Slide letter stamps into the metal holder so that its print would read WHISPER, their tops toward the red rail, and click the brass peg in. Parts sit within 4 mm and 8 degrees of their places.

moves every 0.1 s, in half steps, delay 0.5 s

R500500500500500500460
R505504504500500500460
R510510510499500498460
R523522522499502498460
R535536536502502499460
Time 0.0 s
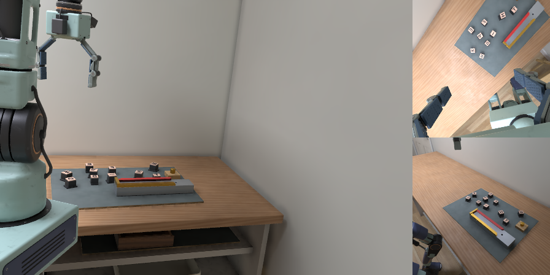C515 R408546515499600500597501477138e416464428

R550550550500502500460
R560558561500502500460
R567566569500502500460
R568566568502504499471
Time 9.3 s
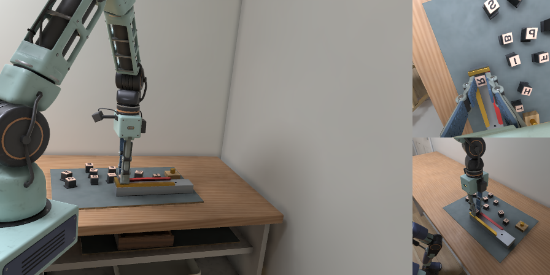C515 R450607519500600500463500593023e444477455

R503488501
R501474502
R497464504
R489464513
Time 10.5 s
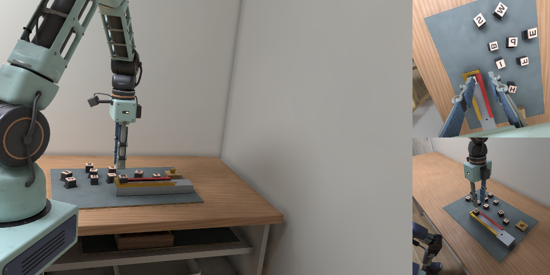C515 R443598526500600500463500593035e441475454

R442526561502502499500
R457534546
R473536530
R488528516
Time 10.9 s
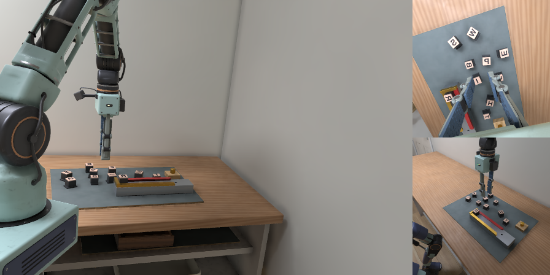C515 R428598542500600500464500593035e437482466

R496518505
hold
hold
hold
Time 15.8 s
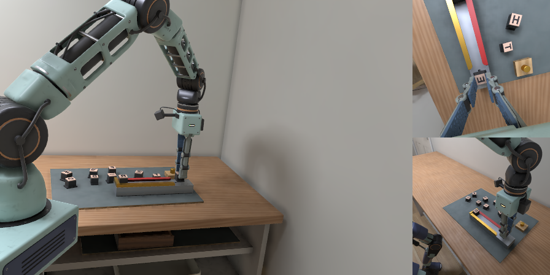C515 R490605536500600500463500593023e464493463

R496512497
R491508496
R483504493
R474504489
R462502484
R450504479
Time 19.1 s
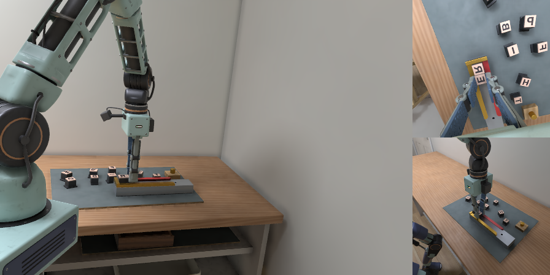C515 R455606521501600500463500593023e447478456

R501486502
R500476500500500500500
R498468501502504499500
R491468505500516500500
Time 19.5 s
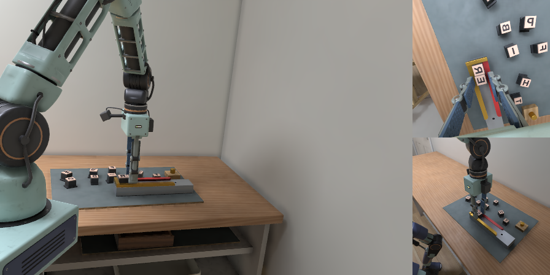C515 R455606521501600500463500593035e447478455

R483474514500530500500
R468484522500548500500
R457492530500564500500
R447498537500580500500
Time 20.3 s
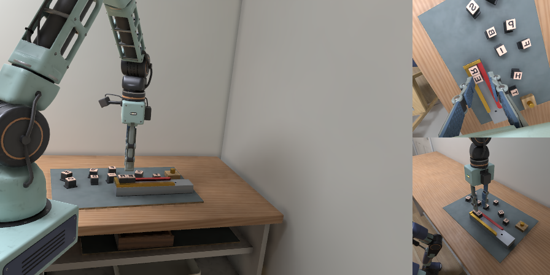C515 R451598524500600500484500599035e442475453

R441506539501590502500
R447516537501582502500
R455526531502572499500
R467534523502552499500
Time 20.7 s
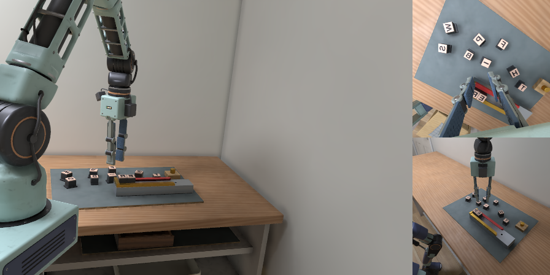C515 R441598531500600500537500593035e435477460

R476536515502536499500
R490530507500518500500
R497516504501506502500
R500506500
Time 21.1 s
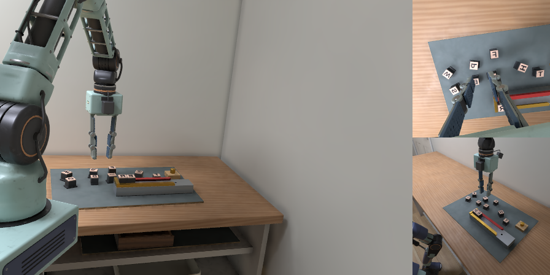C515 R427599540500600500590500543035e426480467

hold
hold
R500500500
R500502500
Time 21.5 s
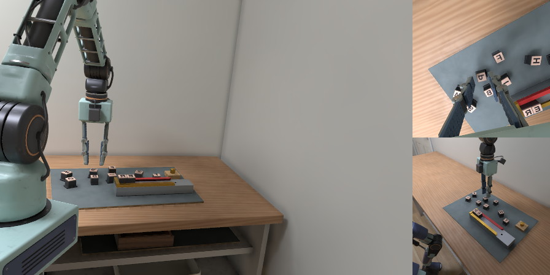C515 R421606544501600499599499516035e422484473

R500506500
R501512502
R501520502
R501526502
R500522500
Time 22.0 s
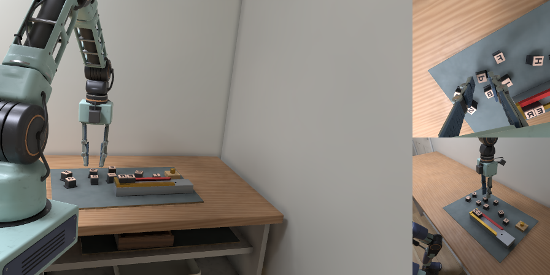C515 R421607544500600500599500515035e422485473

R499514498
R500506500
R500502500
hold
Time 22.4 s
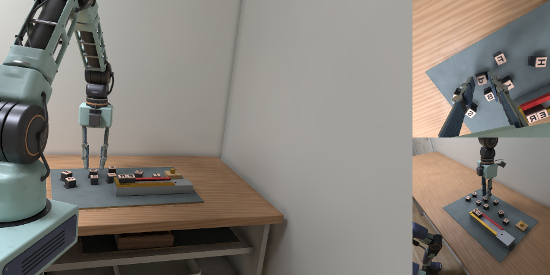C515 R421610544500600500599500515035e422486475

hold
R500500500500500500478
hold
hold
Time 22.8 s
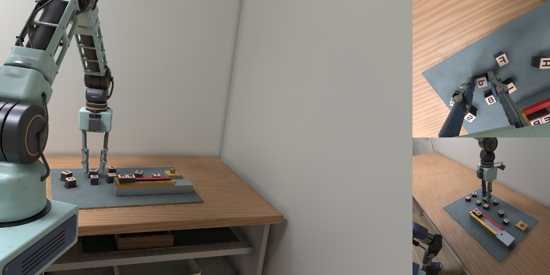C515 R421613544500600500599500515035e423487476

hold
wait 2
R500498500
R500488500
R502474499
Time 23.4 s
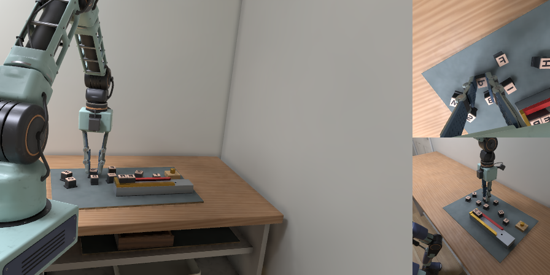C515 R421613544500600500599500515023e423487476

R506454499500504500500
R517442498500510500500
R538442495500522500500
R563452491500534500500
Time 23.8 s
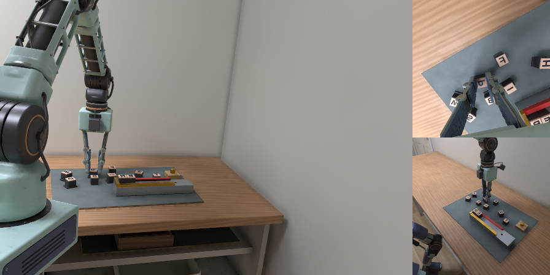C515 R421613544500600500599500515023e423487476

R591470487500550500500
R607488488500560500500
R619498486500566500500
R621500485500568500500
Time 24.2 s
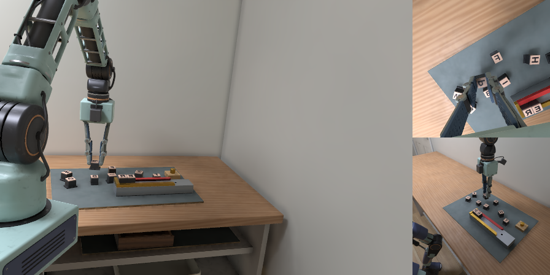C515 R423604544500600500599500512023e423483472

R623500484499568498500
R623500484499568498500
R617502485501566497500
R611504486502562499500
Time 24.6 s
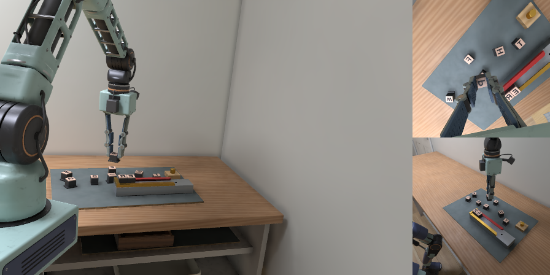C515 R441597542500600500597500477023e427481468

R593512486500552500500
R572522491499540498500
R543528495501524497500
R521528498502512499500
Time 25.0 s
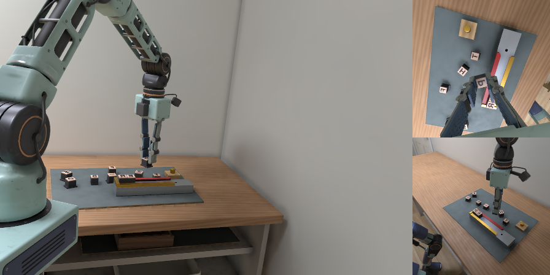C515 R464597539500600500578500437023e435484470

R508522498
R502514499
hold
hold
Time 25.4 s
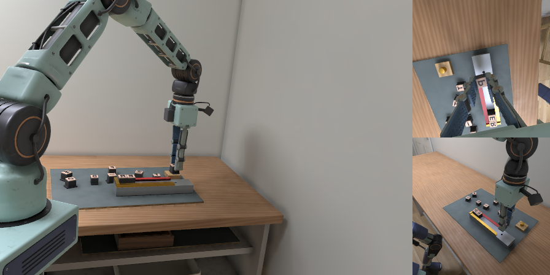C515 R488600536499600499542500409023e442489473

hold
R498504501
R498512501
R495514498
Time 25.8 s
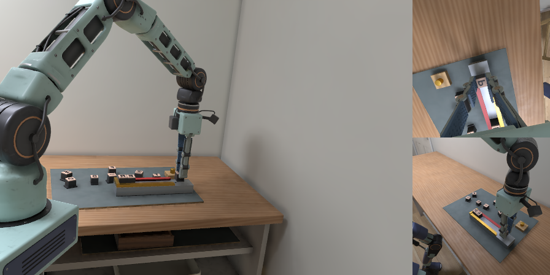C515 R491605536500600500537500407023e444491475

R491508496
R482504492
R471504488
R459504483
R447502478
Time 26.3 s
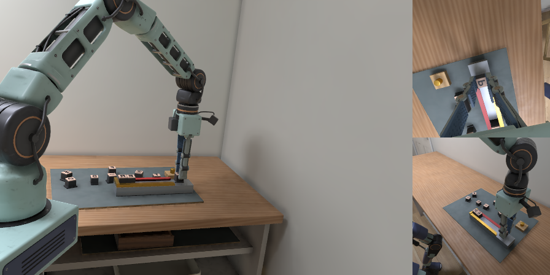C515 R490606536500600500537500407023e444492475

R439504476
R437502475
R434504474
R438502477
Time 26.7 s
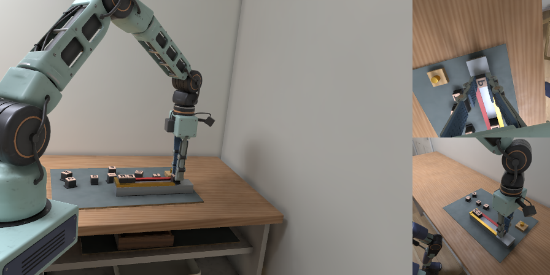C515 R487606534500600500537500407023e442490474

R446502479
R457502483
R471502488
R482502492
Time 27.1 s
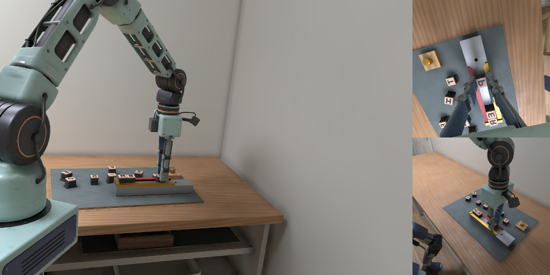C515 R475606529500600500537500407023e436484470

R489502497
hold
hold
R500500500500500500500
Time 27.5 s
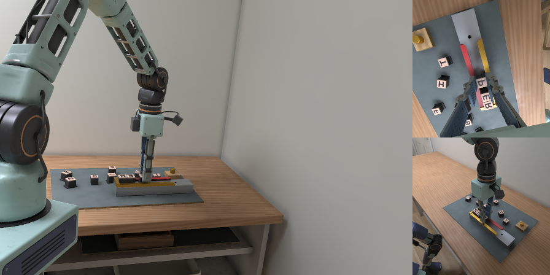C515 R464606525500600500537500407023e430480466

hold
hold
hold
hold
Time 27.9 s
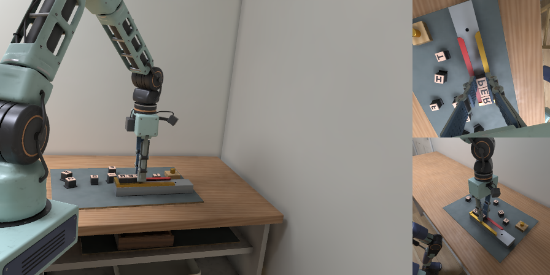C515 R461606524500600500537500407023e429479465

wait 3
R500500500500500500512
hold
R498502501
hold
R500500500
R500496500
R500490500
R500480500500498500500
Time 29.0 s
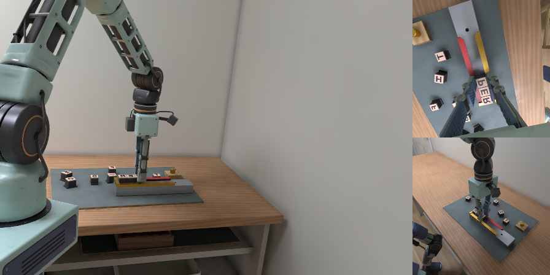C515 R461606523500600500537500407031e429479465

R500470500
R490466499500490500500
R478470498500476500500
R460480497498456501500
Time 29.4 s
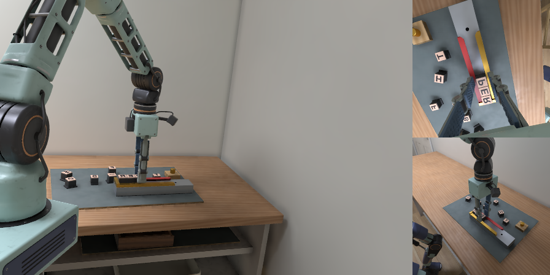C515 R461606524500600500537500407035e429479465

R442490497498436501500
R426498497500420500500
R416500495500408500500
R413500495498404501500
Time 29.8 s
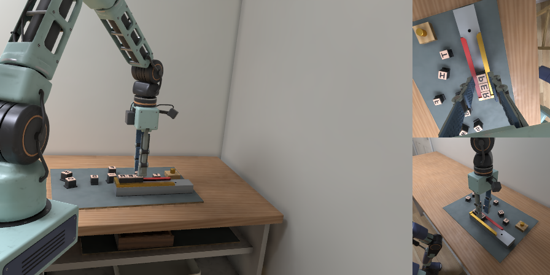C515 R461601524500600500538500408035e428477462

R411500496498402501500
R411500496500402500500
R411502496500402500500
R418512496498410501500
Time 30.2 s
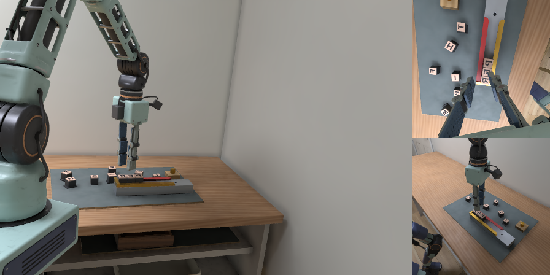C515 R448598523500600500576500435035e426474457

R425524495498416501500
R441534496498436501500
R460536497499456503500
R478532501501474502500
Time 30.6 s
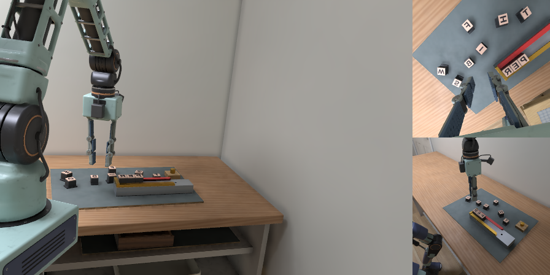C515 R432598522500600500600500493035e423472454

R493524499
R498510501
R502504499
R500500500500500500500
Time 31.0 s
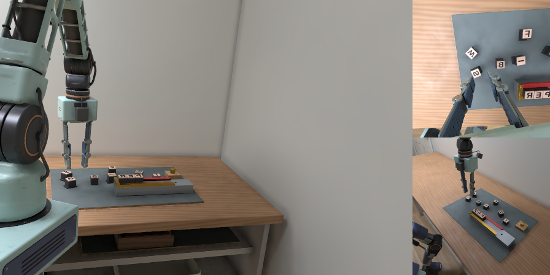C515 R414602520501600500581499559035e421473456

hold
R500500500
R502504499
R502510499
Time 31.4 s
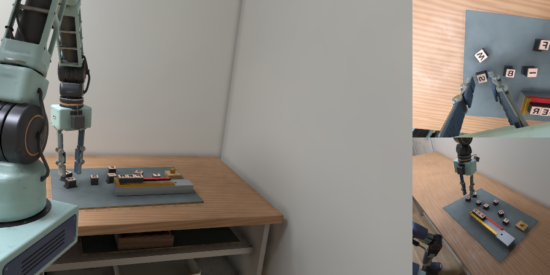C515 R411607520500600500573500568035e421475459

R500518500
R500524500
R500524500
R500518500
R500508500
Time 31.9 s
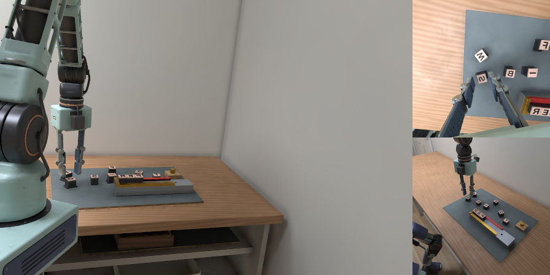C515 R411607520500600500573500568035e421475459

R500502500
hold
hold
R500500500500500500478
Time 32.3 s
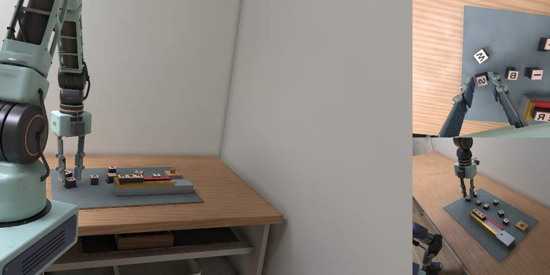C515 R411612520500600500573500568035e421477462

hold
hold
hold
hold
hold
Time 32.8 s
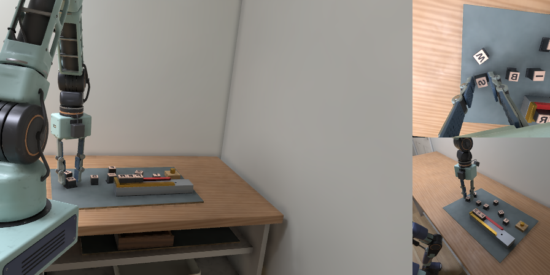C515 R411613520500600500573500568035e421477463

hold
hold
R500496500
R500488500
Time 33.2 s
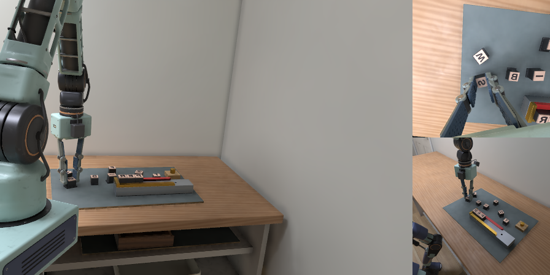C515 R411613520500600500573500568023e421477463

R501474502
R508454502500506500500
R520442503498514501500
R542442507500528500500
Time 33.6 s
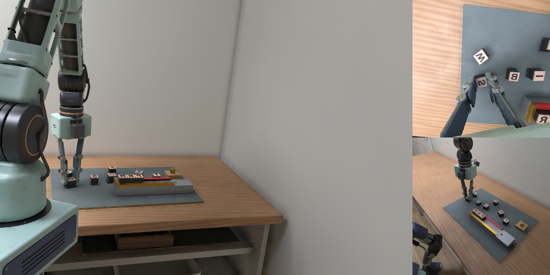C515 R411613520500600500573500568023e421477463

R564452513500544500500
R588472516500562500500
R606490520500574500500
R616498521500580500500
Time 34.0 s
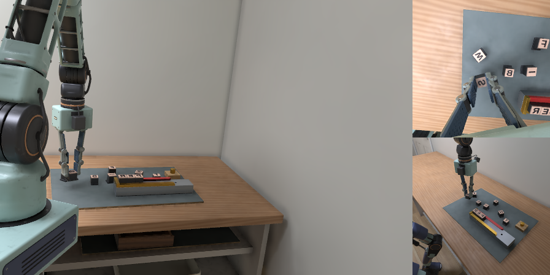C515 R411608520500600500574500567023e421475459

R616498521500580500500
R618500521501582497500
R619502522501584497500
R619500522501584497500
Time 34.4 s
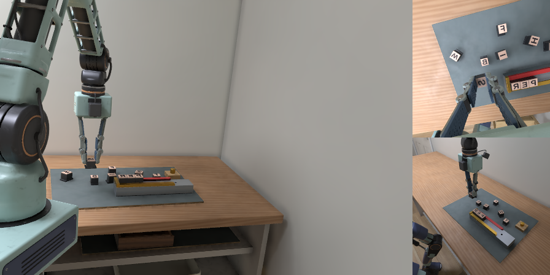C515 R427597523500600500594500533023e423472454

R616500521502580499500
R615502520502580499500
R606506520502574499500
R589514518501562497500
